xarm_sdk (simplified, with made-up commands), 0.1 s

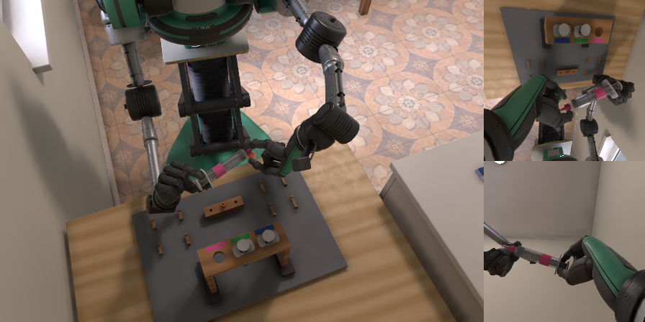R 633 -63 290, 54 71 45, -37 -27 89, 3, tips 15 35 124, 16 61 125, 7 45 63, -10 43 56, -21 38 54. L 587 54 293, -57 -76 -32, -35 -13 93, 16, tips 15 -25 124, 15 -69 125, 6 -44 74, -10 -40 66, -22 -39 59. Base. Camera 1027 -22 1000, -52 6 -85, 17 98 -3
right.set_servo_cartesian([633.2, -63.2, 290.0, 63.2, 6.8, 139.4])
right.set_gripper_position(30)
right.move_thumb(15.0, 35.0, 123.9)
right.move_index(16.3, 61.4, 125.1)
right.move_middle(6.5, 45.2, 63.3)
right.move_ring(-10.4, 42.6, 56.4)
right.move_little(-20.7, 38.3, 53.9)
left.set_servo_cartesian([587.0, 53.5, 292.9, 109.1, -10.7, -40.4])
left.set_gripper_position(146)
left.move_thumb(14.5, -24.8, 124.2)
left.move_index(15.5, -69.1, 125.1)
left.move_middle(6.0, -43.6, 73.8)
left.move_ring(-9.7, -40.0, 65.6)
left.move_little(-21.6, -39.2, 59.2)
base.move(0.0, 0.0, 0.0)

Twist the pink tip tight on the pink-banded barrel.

right.set_servo_cartesian([633.1, -63.2, 290.0, 63.2, 6.8, 139.4])
right.set_gripper_position(0)
right.move_thumb(20.2, 68.8, 107.0)
right.move_index(22.8, 26.7, 106.6)
right.move_middle(6.5, 44.8, 63.7)
right.move_ring(-10.2, 42.4, 56.2)
right.move_little(-19.9, 38.4, 54.3)
left.set_servo_cartesian([585.3, 52.9, 296.1, 108.5, -9.1, -39.2])
left.set_gripper_position(95)
left.move_thumb(15.5, -31.5, 123.2)
left.move_index(15.9, -64.1, 124.1)
left.move_middle(5.7, -43.7, 73.7)
left.move_ring(-9.7, -40.0, 65.4)
left.move_little(-21.5, -39.3, 59.2)
base.move(0.0, -0.1, 0.0)
